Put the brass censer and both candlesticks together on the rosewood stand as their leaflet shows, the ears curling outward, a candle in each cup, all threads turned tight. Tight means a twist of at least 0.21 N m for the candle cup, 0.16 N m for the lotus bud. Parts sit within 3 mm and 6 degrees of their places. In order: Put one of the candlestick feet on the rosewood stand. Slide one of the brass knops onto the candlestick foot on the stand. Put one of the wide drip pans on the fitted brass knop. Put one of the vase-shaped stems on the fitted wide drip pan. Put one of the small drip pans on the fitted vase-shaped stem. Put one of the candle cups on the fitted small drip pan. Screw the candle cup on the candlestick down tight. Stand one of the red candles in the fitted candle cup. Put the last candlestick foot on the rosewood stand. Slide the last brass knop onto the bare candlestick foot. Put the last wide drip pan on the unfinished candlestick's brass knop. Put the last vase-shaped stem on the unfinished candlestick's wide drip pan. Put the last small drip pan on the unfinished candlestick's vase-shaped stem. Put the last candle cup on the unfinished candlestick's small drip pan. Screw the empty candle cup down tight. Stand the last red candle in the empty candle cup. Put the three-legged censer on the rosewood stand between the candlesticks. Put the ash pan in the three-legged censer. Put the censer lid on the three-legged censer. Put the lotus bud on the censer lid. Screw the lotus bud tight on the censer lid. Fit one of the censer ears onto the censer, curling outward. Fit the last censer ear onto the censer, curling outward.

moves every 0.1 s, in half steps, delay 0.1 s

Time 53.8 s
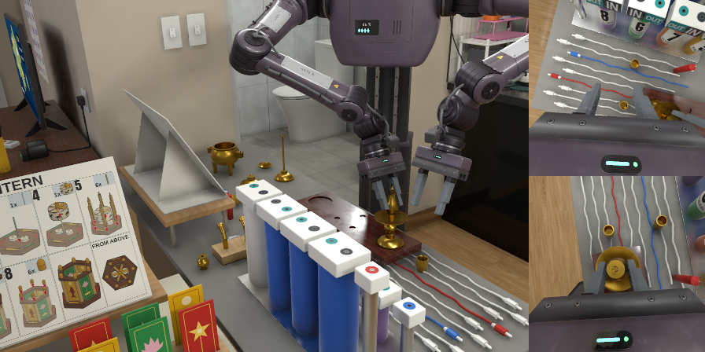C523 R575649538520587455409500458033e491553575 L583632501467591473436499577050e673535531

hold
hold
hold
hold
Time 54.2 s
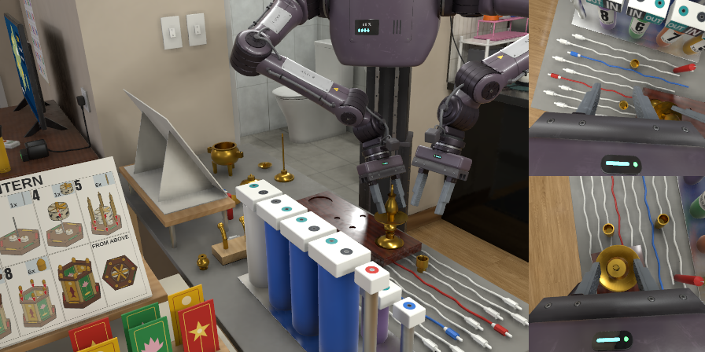C523 R575650538520587454409499458052e491554575 L584632501467591473436499577050e673535531

hold
hold
R500476502 L520498496
R500450502500500498500 L541498487
R500430502e486466497 L565498479
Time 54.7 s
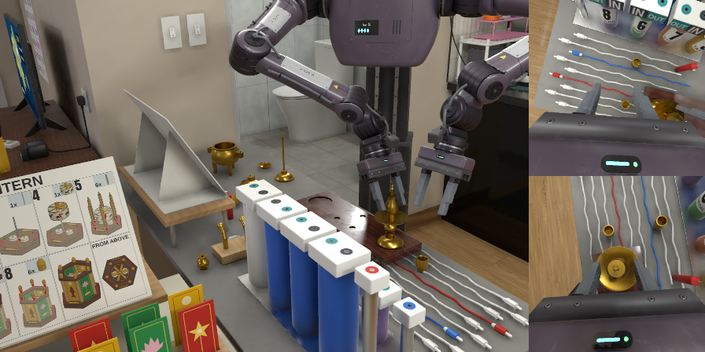C523 R575647538521586454409499458052e491553575 L586632500467591473436500577050e674534532

R500420504 L578498474
R498426502 L566498477
R492442503500502500500 L545498484
R478460504500508500500 L521498492
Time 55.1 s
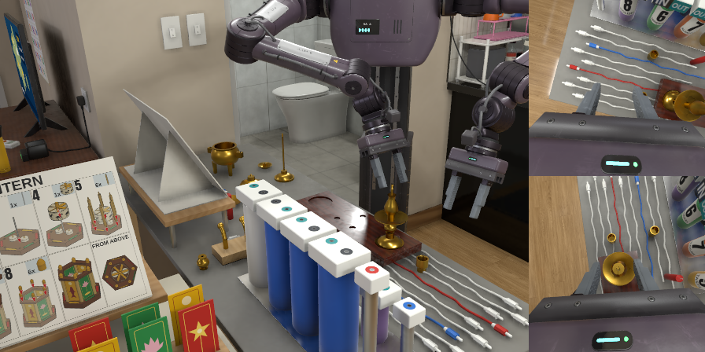C523 R575631538521586454409500458052e488546575 L601632495467591473436499577050e684533539

R462474507500516500520
R441488511500524500500
R427498518502528500500
R426510528504526502500
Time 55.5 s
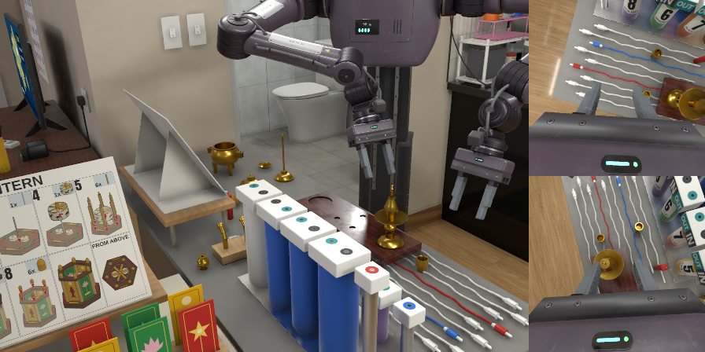C523 R565627539515587452404500471052e483543578 L603632494467591473436499577050e686533541

R429518540504520502500 L500498504
R434526551506512502500
R441532561510506503500
R445536567512500503500e464496549
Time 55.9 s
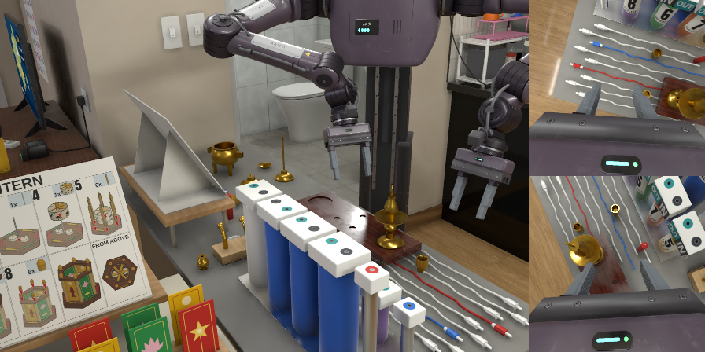C523 R550631548508589455401500484072e473544588 L603632494467591473436499577050e686533541

R447540568512496503500e462492553
R451540570512494501500e463492559
R456538574512492501500e467494561
R458538576512492503500e471498559
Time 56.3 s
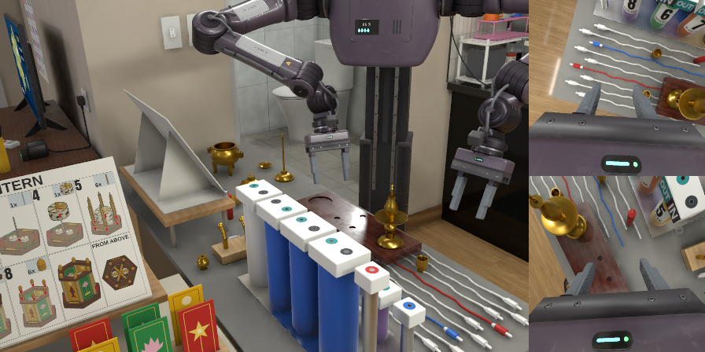C523 R539640563507593464402500481072e464543599 L603632494467591473436499577050e686533541

R462538575512492503500e474514574
R466538579512490503500e475524592
R469536583510490501500e481516594
R471532585508492501500e487506589
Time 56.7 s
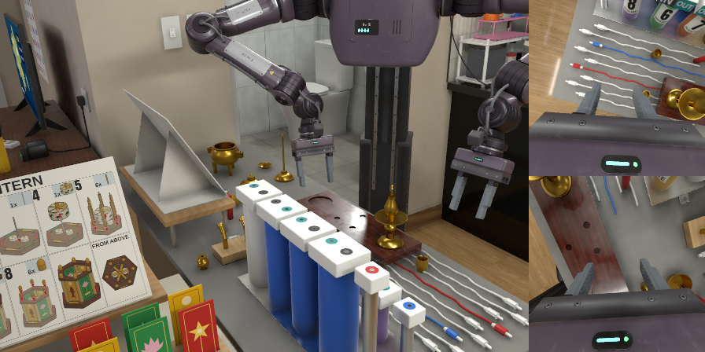C523 R530649580507596473403500474072e458545616 L603632494467591473436499577050e686533541

R477526586508492503500e491504587
R483522588506492502500e497498587
R489520591504494502500e501494582
R495514591502494502500e504490576
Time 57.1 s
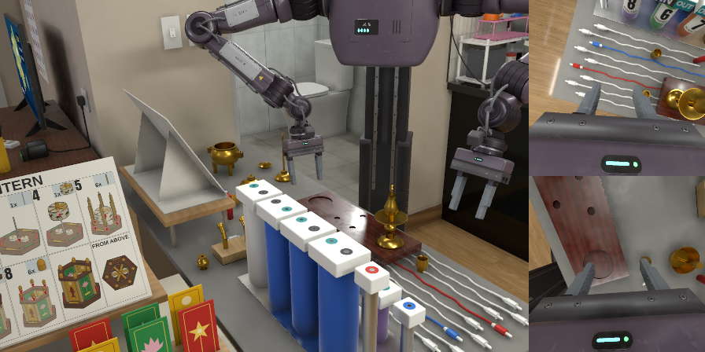C523 R526654598507597479405500469072e456546636 L603632494467591473436500577050e686533541

R499510592e508488570
R505506590e509490557
R511502589498498498500e510492545
R515498589496498498500e509496537
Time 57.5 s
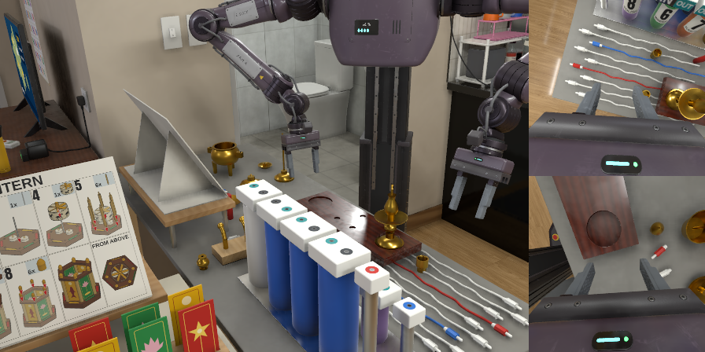C523 R526656618507598480406500467072e458544651 L603632494467591473436500577050e686533541

R517494587494498500500
R521492587494500498500
R523490586494500498500e510518519
R521490587494500498500e514518525
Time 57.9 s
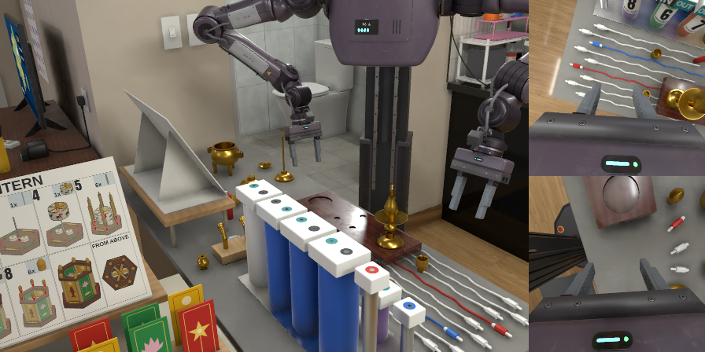C523 R530655638509597476406500466072e460545657 L603632494467591473436500577050e686533541

R519490587494500498500e516520525
R513492589494500498500e516516527
R509494588496498498500
R501498588498496500500
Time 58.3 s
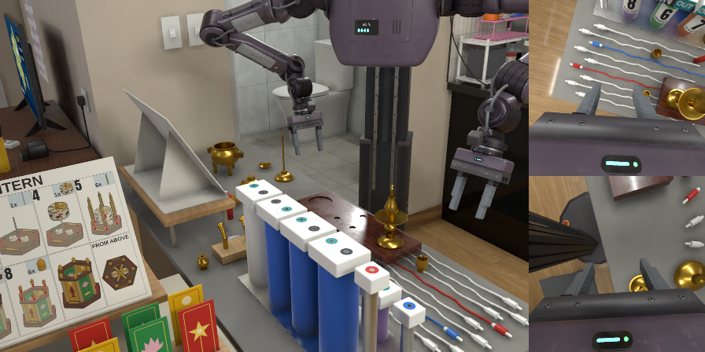C523 R533653657510596472406500466072e463549663 L603632494467591473436500577050e686533541

R491502589498494500500
R479506586498492500500e505496516
R464510581502488500500
R448516572504486502500
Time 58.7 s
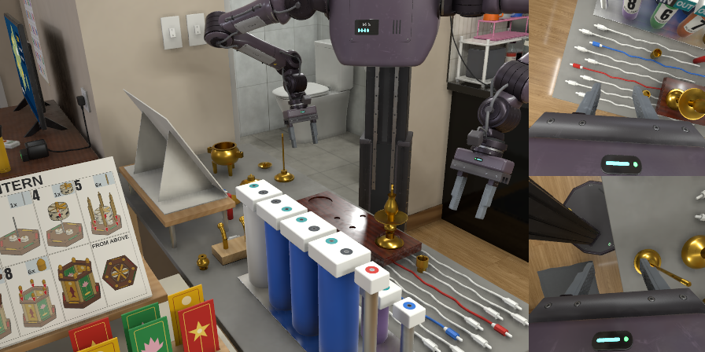C523 R530654675512595472408500460072e465550667 L603632494467591473436500577050e686533541

R437520561506484504500
R430524552506484504500
R427528544508484503500
R425532540508482505500
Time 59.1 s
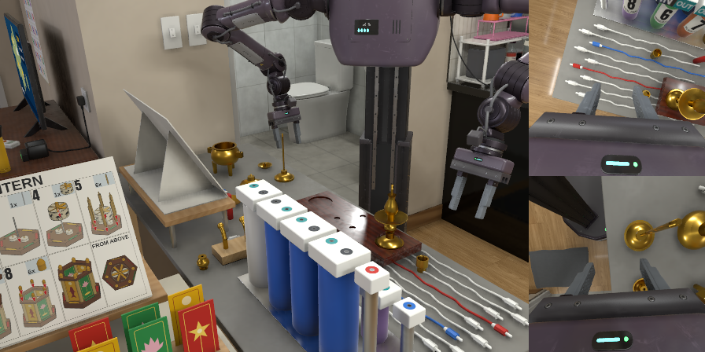C523 R515659688513596477414500450072e464546667 L603632494467591473436500577050e685533541

R425534536508482505500
R428538534506484505500
R438540531506486505500
R458540521504490504500
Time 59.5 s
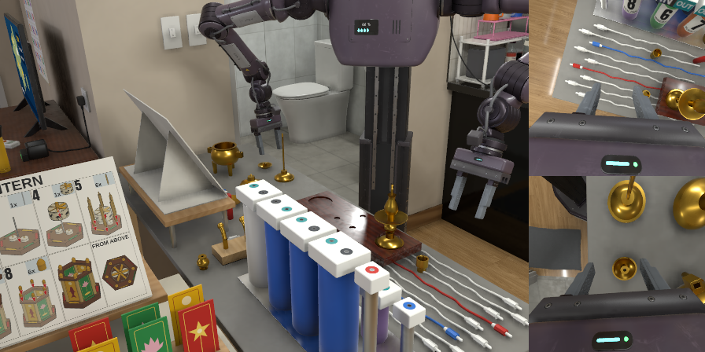C523 R499667696512598484421500439072e462543666 L602632494467591473436500577050e686533541

R473536514502494502500
R489522507502496502500
hold
hold
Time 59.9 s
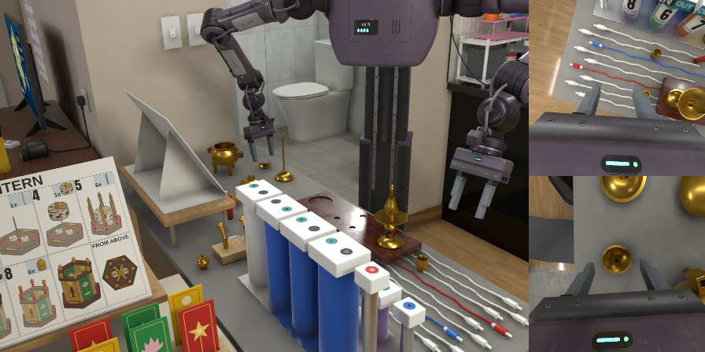C523 R493673698511598487424500435072e463547666 L602632494467591473436500577050e686533541

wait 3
R502500502
R504500500
hold
hold
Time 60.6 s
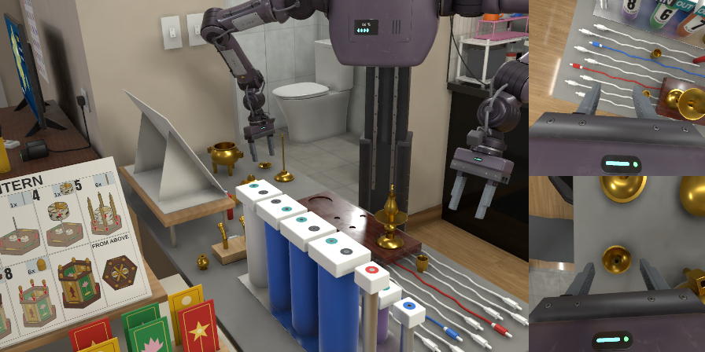C523 R494673698511599487424500435072e463547666 L602632494467591473436500577050e686533541

hold
R502500502
R504502500
R504514500
R504528500
R504534500
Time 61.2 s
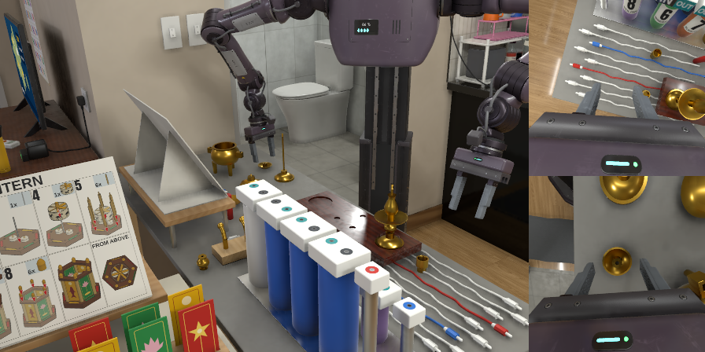C523 R494674697511598487424500435072e464548666 L602632494467591473436500577050e686533541

R502530502500500500460
R500518502500500500460
R502508500500500500460
R500504500500500500460
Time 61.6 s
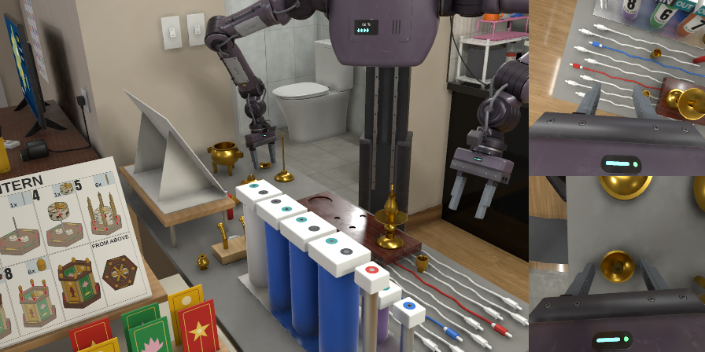C523 R495681697511598487424500436069e466554666 L602632494467591473436500577050e686533541

R500502500500500500460
R500500502500500500490
R500500502500500500490
R502500502500500500490
hold
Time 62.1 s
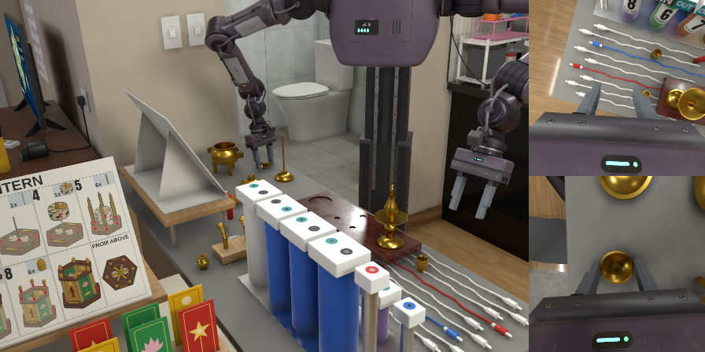C523 R494681697512598487424500436052e466554666 L603632494467591473436500577050e686533541

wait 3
R506482500500502500500
R514464501500506500500
R528454502500510502500
R546450500498516502500
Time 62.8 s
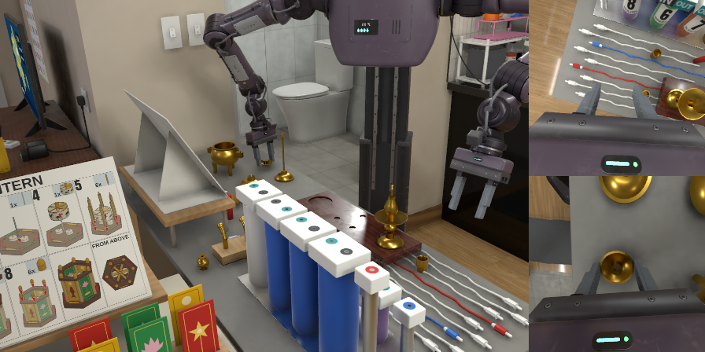C523 R496677697511598487422501437052e465551666 L602632494467591473436500577050e686533541

R560448499498522500500
R570448500500526500500
R574452500500528500500
R576454496498528500500
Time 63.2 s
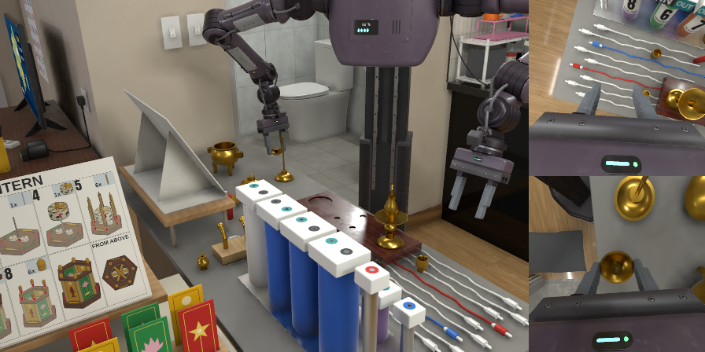C523 R508666697508599485413500450052e465548668 L602632494467591473436500577050e686533541

R571458490498526500500
R567462483500524500500e513522507
R558468469500522500500
R548474454500518500500
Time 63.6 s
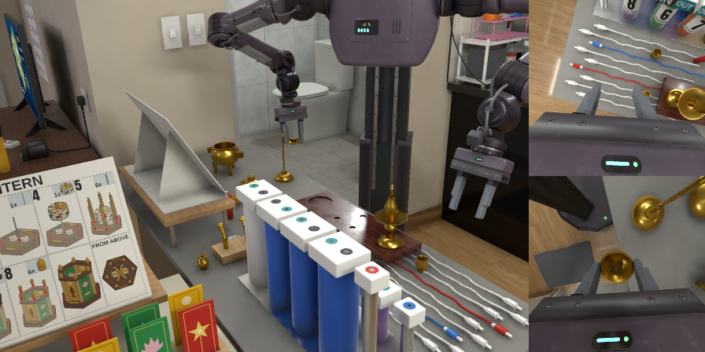C523 R523657695505599484405500469052e468552670 L603632494467591473436500577050e685533541

R535480441500512500500e498490504
R522488430498508500500
R510494423
R501500416498498498500
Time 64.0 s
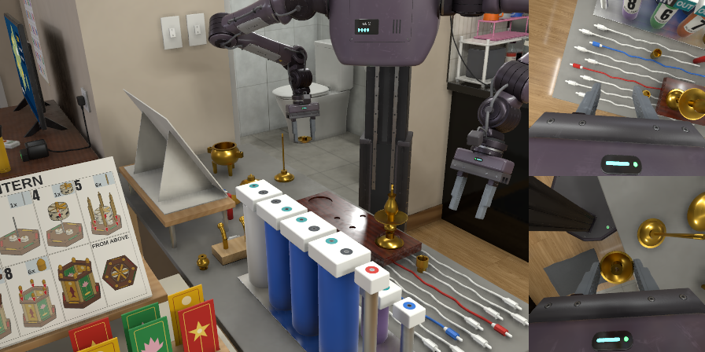C523 R531652682503599483402499479052e468551671 L603632494467591473436500577050e685533540

R493504414500496498500
R489508415500494500500
R485508415500492500500
R483508415500492500500
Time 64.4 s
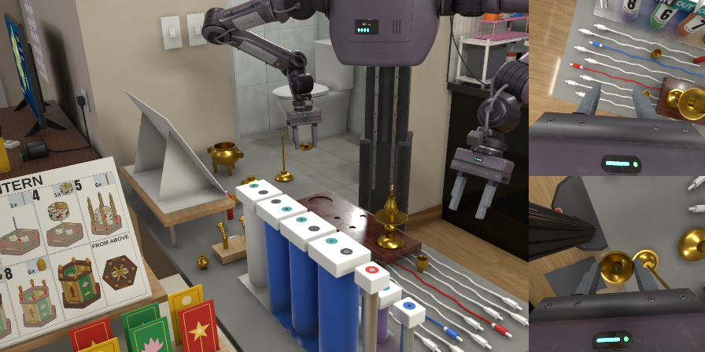C523 R530653663504599483403500476052e464547667 L603632494467591473436500577050e685533541

R481510417500492500500
R481510417498490500500
R483508415498488500500
R485506415500486500500
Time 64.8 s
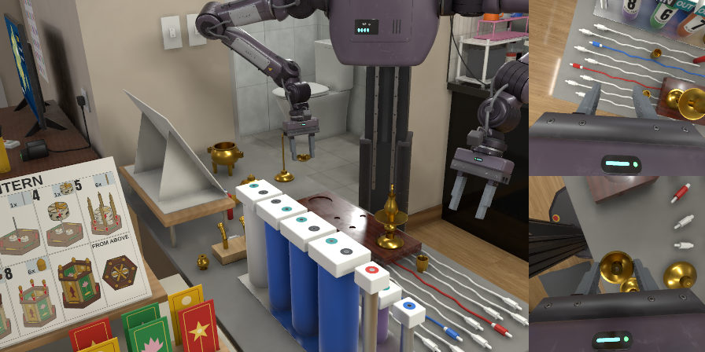C523 R527656644505598483405500470052e461542663 L603632494467591473436500577050e686533541

R489504415500486498500
R491502414500486498500
R497498414500482500500
R503494415500480500500
